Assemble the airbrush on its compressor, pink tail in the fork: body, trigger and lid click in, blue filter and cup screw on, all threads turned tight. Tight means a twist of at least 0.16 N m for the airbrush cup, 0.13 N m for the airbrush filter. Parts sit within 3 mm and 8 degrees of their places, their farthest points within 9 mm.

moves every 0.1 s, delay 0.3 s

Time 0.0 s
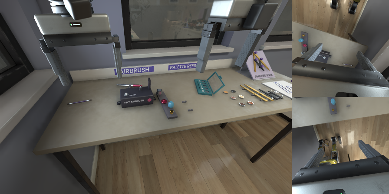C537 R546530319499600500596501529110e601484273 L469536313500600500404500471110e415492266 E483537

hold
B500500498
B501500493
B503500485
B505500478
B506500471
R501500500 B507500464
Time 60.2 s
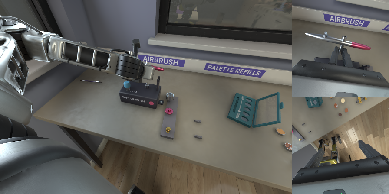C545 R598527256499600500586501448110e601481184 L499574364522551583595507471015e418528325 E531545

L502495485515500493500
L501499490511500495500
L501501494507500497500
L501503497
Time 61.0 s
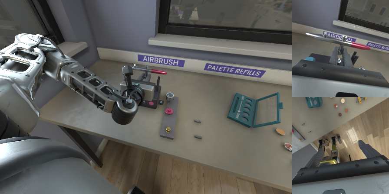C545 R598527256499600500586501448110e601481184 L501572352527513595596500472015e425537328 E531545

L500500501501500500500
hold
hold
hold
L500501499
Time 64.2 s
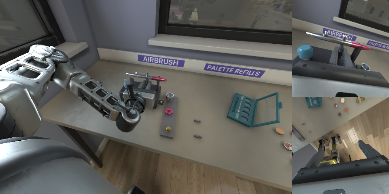C544 R598527256500600501586501448110e601482185 L502580353527510596596498473015e428544329 E531545

L499501500498500501500
L499500500
L499500500499500500511
hold
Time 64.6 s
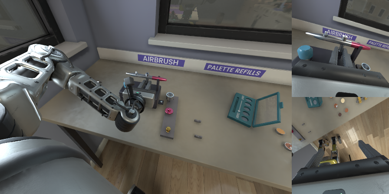C545 R598526256499600500586501448110e601481184 L501579352528511595596498472015e427543328 E531545

L499499500
hold
hold
L500500497
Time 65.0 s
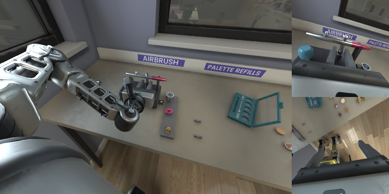C545 R598526256500600500586501448110e601481184 L501579352528512595596498472026e426543328 E531545

L499500494
L499500490498500500500e504498502
L500500487496500501500e506498502
L504500485492499501500
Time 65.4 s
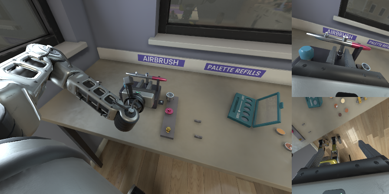C545 R598526256500600500586501448110e601481184 L501579351528512595596498472026e426543328 E531545

L509501484488499501506
L515503485484500502500
L518503487480499503500
L520504488478499503500
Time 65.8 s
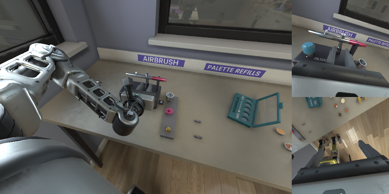C545 R598527256500600500586501448110e601481184 L502579346527521594596496473027e430543329 E531545

L521504487478499503500
L520504487477498504500
L520504486477498504500
L518504484478498504500
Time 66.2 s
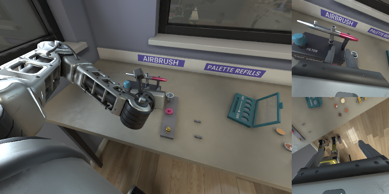C545 R598527256500600500586501448110e601481184 L510581340525549584597493476032e438541332 E531545

L516504482478498504500
L512505478477497504500
L507507474477497504500
L501509471478497504500
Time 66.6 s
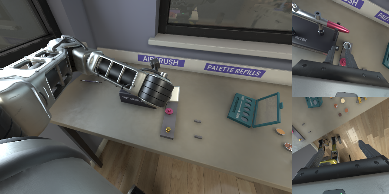C545 R598527256500600500586501448110e601481184 L518582333518575563598491482032e446539333 E531545

L498510468478497505500
L497510467478497505500
L497509468479497505500
L498509471482497505500e507506499
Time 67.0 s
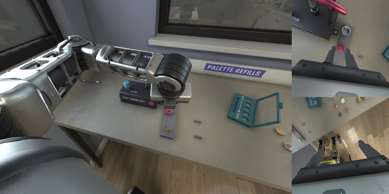C545 R598527256500600500586501448110e601481184 L521585321511593535599492490032e451541334 E531545

L498509475485498504500
L498509483489498503500
L499508490493499502500
L500506496
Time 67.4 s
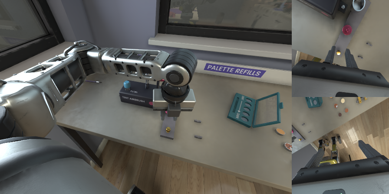C545 R598527256500600500586501448110e601481184 L520589308503600507600498495032e453545333 E531545

L500504499
L500502500500500500500
hold
hold
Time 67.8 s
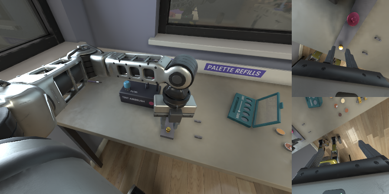C545 R598527256499600500586501448110e601481184 L520592304500600498600500497032e453547333 E531545

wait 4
L500502500
L501505501
L501508501501500500500
L500509500
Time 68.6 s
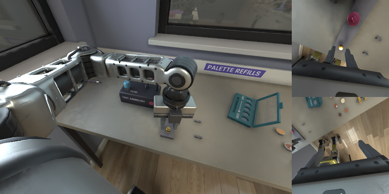C545 R598527256499600500586501448110e601481184 L520593304500600498600500497032e453547333 E531545

L500509500501500500500
L500507500
L500504500501500500500
L500502500
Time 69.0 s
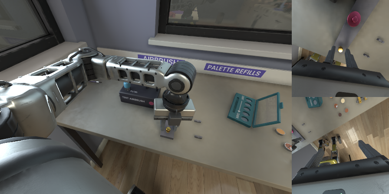C545 R598527256499600500586501448110e601481184 L520596304500600499600500497032e453549332 E531545

hold
hold
L500500500500500500478
hold
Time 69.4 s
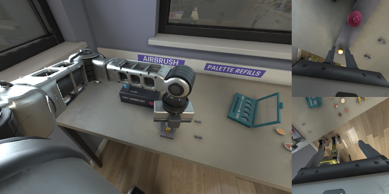C545 R598527256499600500586501448110e601481184 L520598304500600500600500497032e453549332 E531545

hold
hold
L500500500500500500494
L500500500500500500504
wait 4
L500497500
L500494500
L500488500
